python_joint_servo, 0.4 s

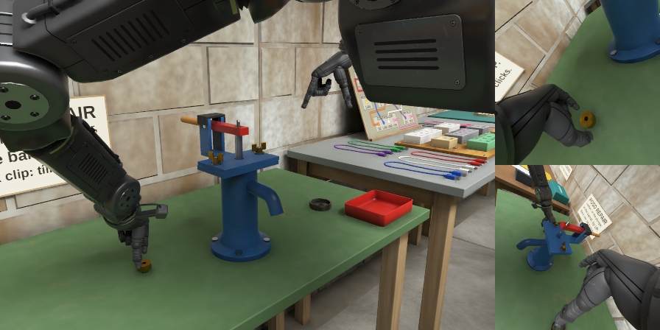R joints 97 66 -105 130 76 -46 19, 431 -153 312, 0 0 -100, 65 76 0, 60, tips 12 -10 103, 13 88 104, 5 36 62, -8 34 55, -18 33 50. L joints 59 55 -105 85 44 -14 34, 501 273 37, 1 0 -100, -87 49 0, 29, tips 13 -11 105, 13 -68 106, 6 -37 62, -8 -34 55, -18 -33 50. Torso joints 801. Base. Camera -193 462 414, 81 -52 -27, -55 -84 -2
right.servo_j([1.692, 1.156, -1.827, 2.261, 1.318, -0.803, 0.328])
right.gripper.move(0.060)
right.move_thumb(0.012, -0.010, 0.103)
right.move_index(0.013, 0.088, 0.104)
right.move_middle(0.005, 0.036, 0.062)
right.move_ring(-0.008, 0.034, 0.055)
right.move_little(-0.018, 0.033, 0.050)
left.servo_j([1.022, 0.962, -1.825, 1.483, 0.768, -0.241, 0.602])
left.gripper.move(0.029)
left.move_thumb(0.013, -0.011, 0.105)
left.move_index(0.013, -0.068, 0.106)
left.move_middle(0.006, -0.037, 0.062)
left.move_ring(-0.008, -0.034, 0.055)
left.move_little(-0.018, -0.033, 0.050)
torso.move(0.801)
base.move(0.000, 0.000, 0.000)

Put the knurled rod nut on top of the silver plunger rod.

right.servo_j([1.693, 1.157, -1.826, 2.260, 1.322, -0.803, 0.324])
right.move_thumb(0.012, -0.011, 0.104)
right.move_index(0.013, 0.089, 0.104)
right.move_middle(0.006, 0.037, 0.063)
right.move_little(-0.018, 0.033, 0.049)
left.servo_j([0.999, 0.943, -1.820, 1.447, 0.759, -0.222, 0.604])
left.move_index(0.013, -0.067, 0.106)
left.move_little(-0.018, -0.032, 0.050)
